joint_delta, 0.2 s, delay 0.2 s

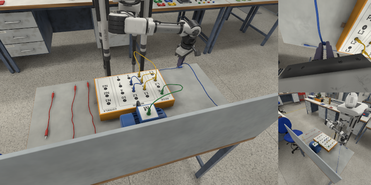R joints 29 109 -88 115 112 -85 59, 598 219 148, -7 -2 -100, 45 -89 -2, 11. Torso joints 602. Base. Camera 1272 -268 746, -63 23 -74, 29 96 5

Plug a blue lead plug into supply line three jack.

R754457587675327620354490 B500500500
